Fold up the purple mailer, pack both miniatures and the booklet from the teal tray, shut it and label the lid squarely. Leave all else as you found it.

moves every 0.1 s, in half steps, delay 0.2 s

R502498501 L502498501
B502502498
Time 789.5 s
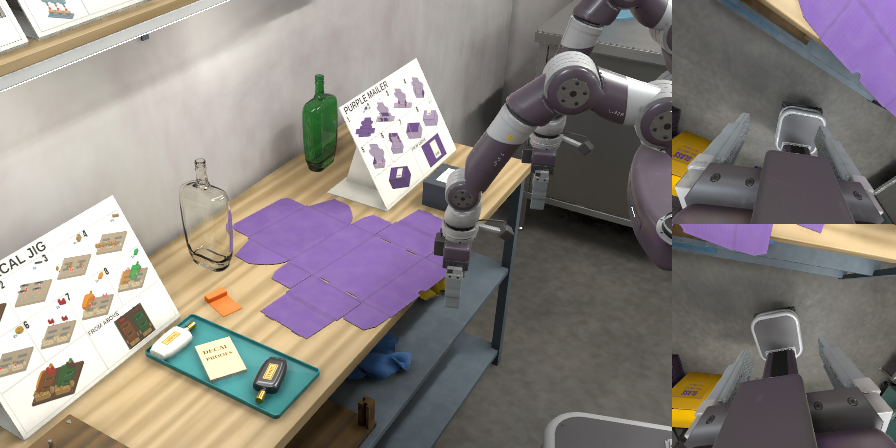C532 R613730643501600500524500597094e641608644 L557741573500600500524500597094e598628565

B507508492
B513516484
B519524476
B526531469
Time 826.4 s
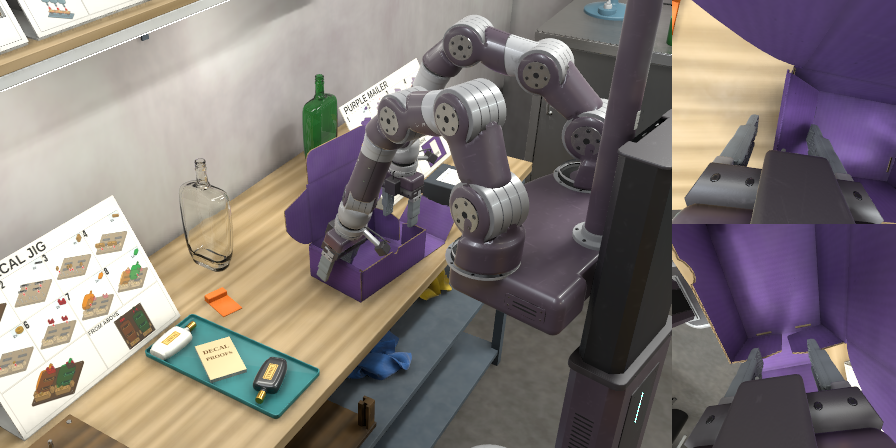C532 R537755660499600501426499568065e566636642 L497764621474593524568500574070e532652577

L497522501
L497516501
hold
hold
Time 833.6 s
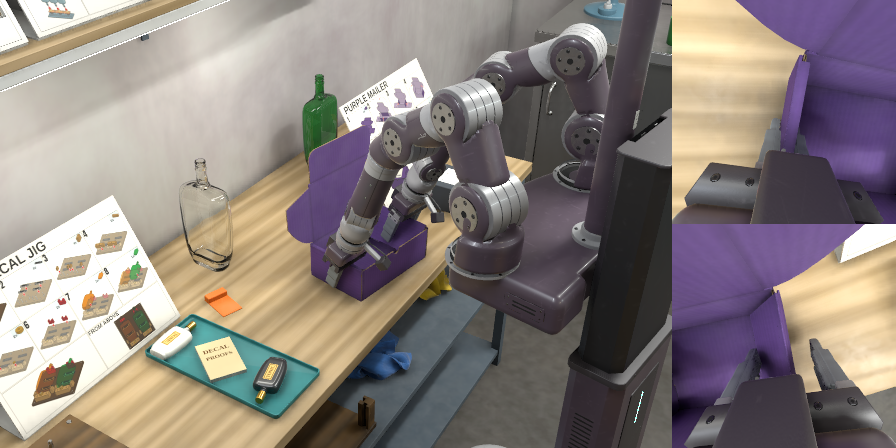C532 R535767662473593525569500573071e583654629 L497770621474593524568500573013e532658577

R501516503e494514504
R503510503501500498465
hold
R499504497502500501496
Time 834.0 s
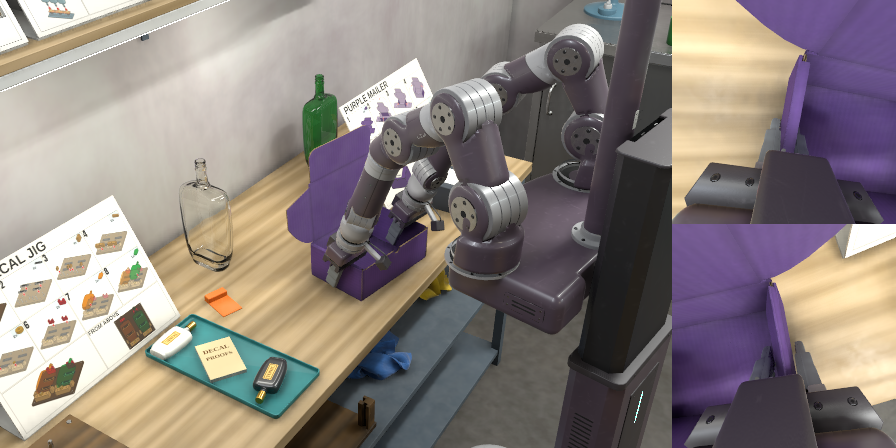C532 R536770662473593525569500573015e583657630 L497770621474593524568500573013e532658577

R499510497
R501518498501500498500
R499526497501500498496
R499534497
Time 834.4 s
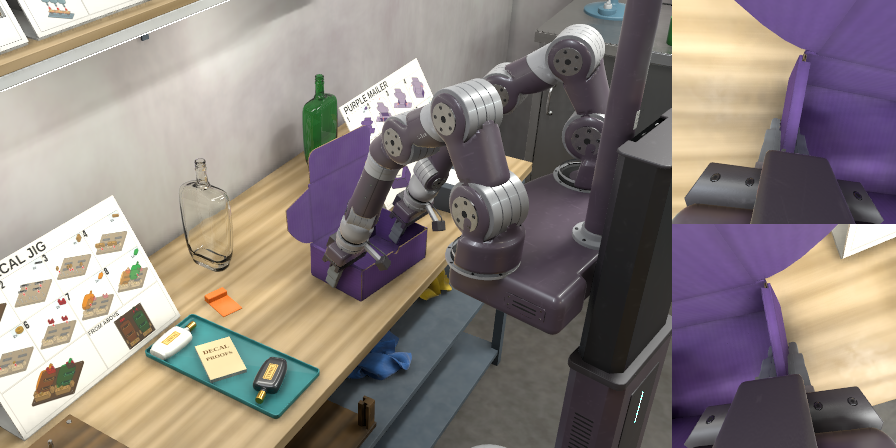C532 R536770662472592526568500573015e583657630 L497770621474593524568500573013e532658577

R498534499
R498532499
R496530499
hold
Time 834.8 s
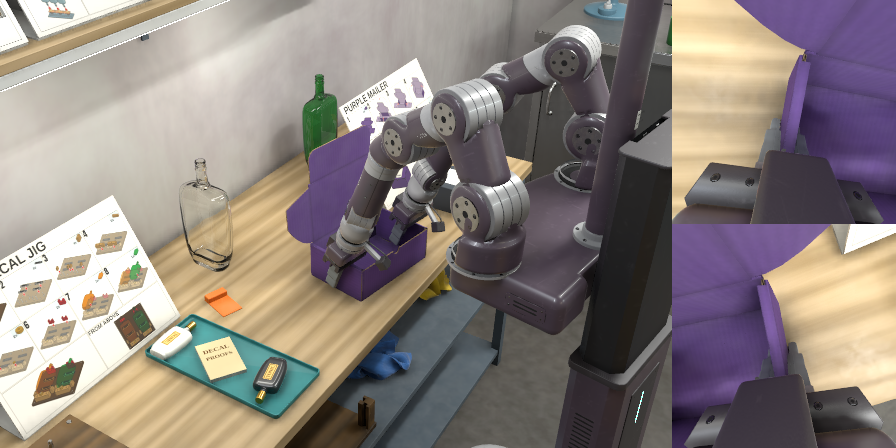C532 R536771662474593525569499573015e581658631 L497770621474593524568500573013e532658577

hold
R496526501503498503510
hold
hold
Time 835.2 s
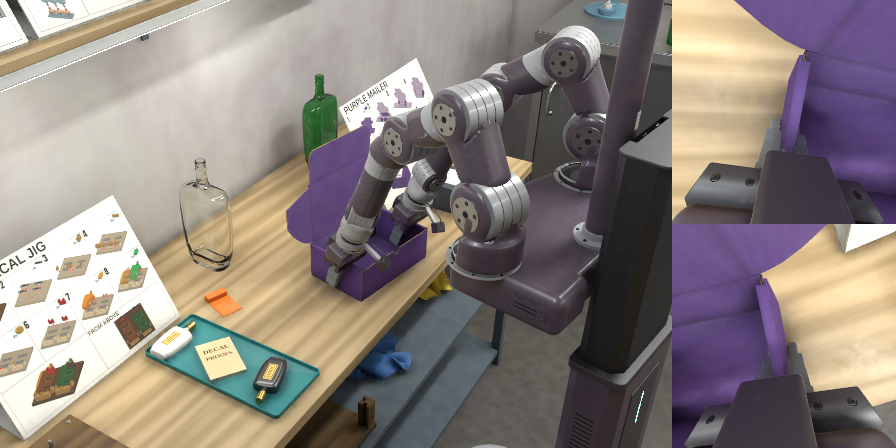C532 R536772662474593524568500573024e581658631 L497770621474593524568500573013e532658577

hold
R497526501
R497526501504502501490
hold
hold
